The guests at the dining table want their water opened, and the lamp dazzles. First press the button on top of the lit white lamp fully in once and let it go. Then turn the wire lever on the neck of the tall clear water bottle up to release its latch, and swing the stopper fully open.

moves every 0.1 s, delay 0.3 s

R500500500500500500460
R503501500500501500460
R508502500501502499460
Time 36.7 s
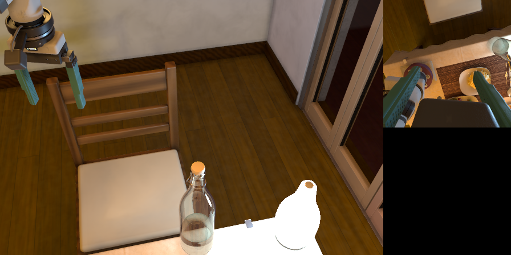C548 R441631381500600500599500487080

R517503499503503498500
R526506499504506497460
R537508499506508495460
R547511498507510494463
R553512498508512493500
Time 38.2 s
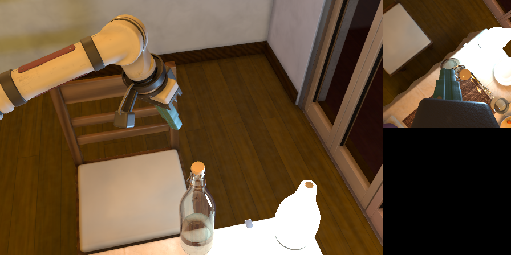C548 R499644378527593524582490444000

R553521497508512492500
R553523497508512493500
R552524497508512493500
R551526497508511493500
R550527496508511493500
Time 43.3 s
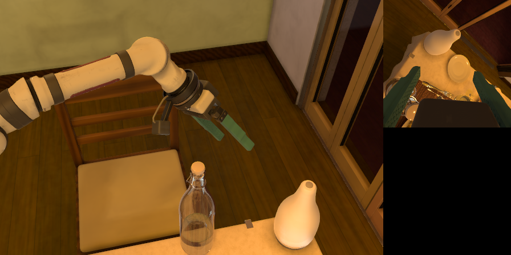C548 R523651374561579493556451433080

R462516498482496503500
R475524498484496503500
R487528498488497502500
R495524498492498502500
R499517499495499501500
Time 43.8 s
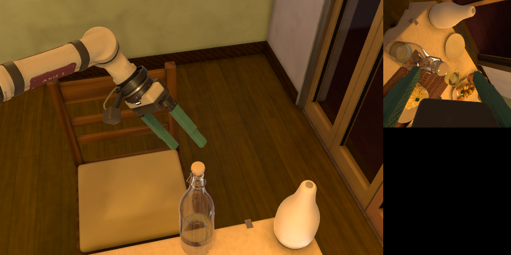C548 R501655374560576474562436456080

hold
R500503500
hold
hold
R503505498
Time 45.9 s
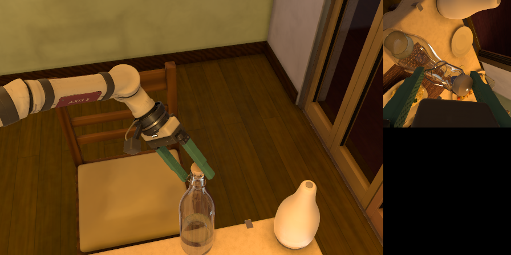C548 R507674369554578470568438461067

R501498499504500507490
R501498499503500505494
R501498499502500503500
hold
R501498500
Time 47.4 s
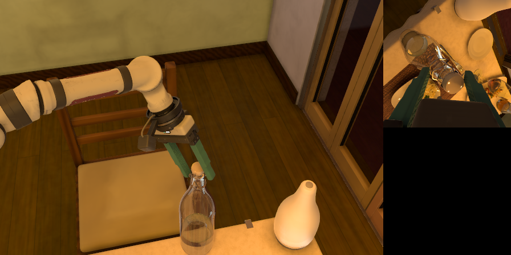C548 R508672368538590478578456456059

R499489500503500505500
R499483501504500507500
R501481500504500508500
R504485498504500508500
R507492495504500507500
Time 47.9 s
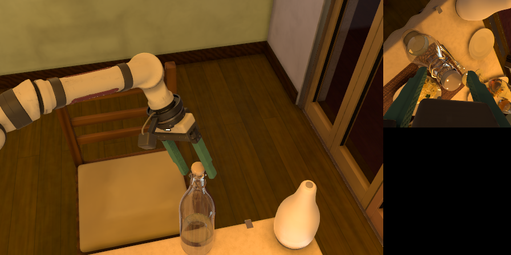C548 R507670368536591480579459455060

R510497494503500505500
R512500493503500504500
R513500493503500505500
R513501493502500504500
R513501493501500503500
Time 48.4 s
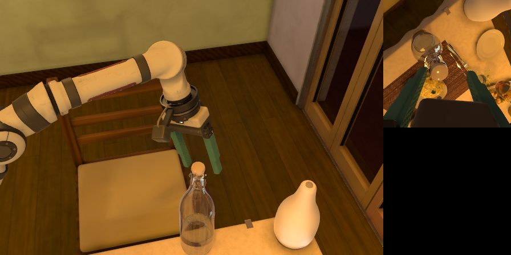C548 R510663367524596486584472453060

R513501493501500503500
R513502493502500504500
R512504494503500504500
R511506494503500504500
R510508495502500503500
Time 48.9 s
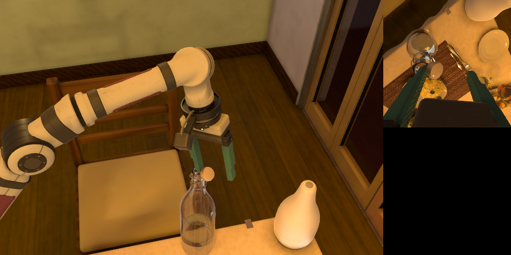C548 R516663363517598490585481452060

R509510495501500502500
R508512496
R506514497501500502500
R503514498501500503500
R501514499502500503500
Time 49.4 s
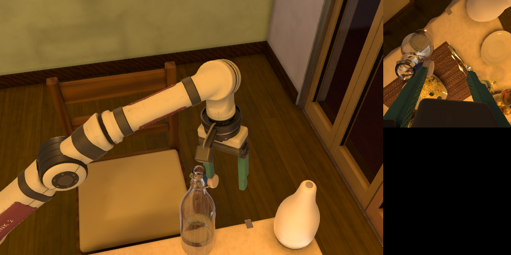C548 R521667361510599494587488451060

R500513500
R501510500
R501506500500500500500
R500503500
hold
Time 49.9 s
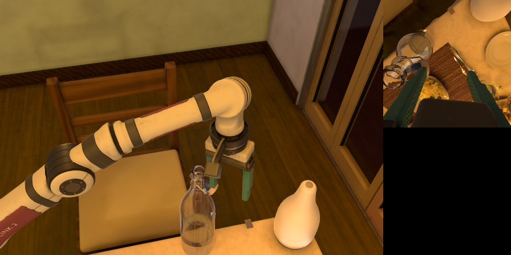C548 R523674360506600497587493451060

hold
R501497500499500499500
R501491500498500498500
R501480500497500495500
R500471500496500493500
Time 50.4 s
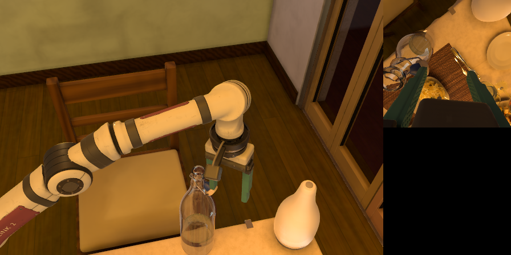C548 R523675360506600497587493451060

R497464502494500490500
R492461504493500488520
R487464507494500489500
R485471509495500491500
R487480507496500494500
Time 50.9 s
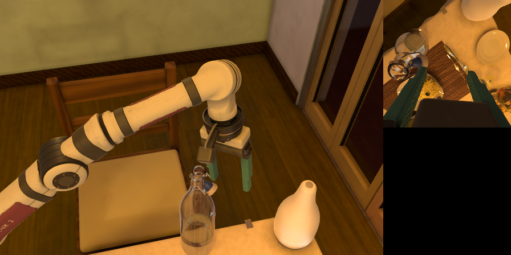C548 R522664360516598491586482452060

R491488505498500496500
R496495502
hold
hold
hold
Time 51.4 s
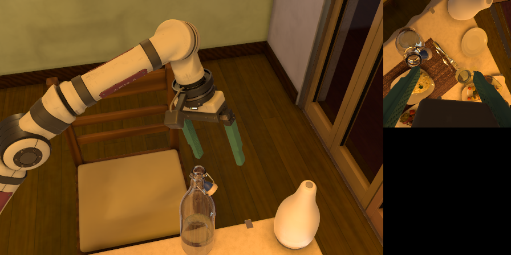C548 R516651363530594483582466454080

hold
hold
hold
hold
hold
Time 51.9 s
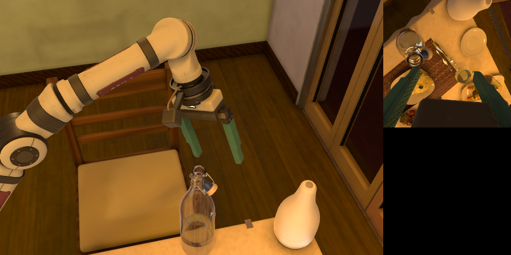C548 R516650363530594484582466454080

hold
hold
hold
hold
hold
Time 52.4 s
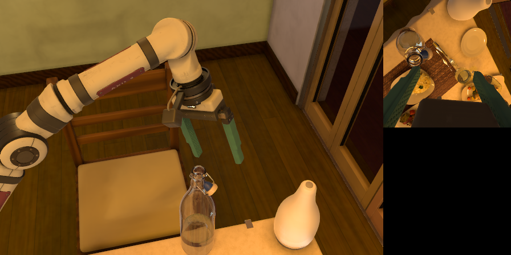C548 R516650363530594484582466454080

done
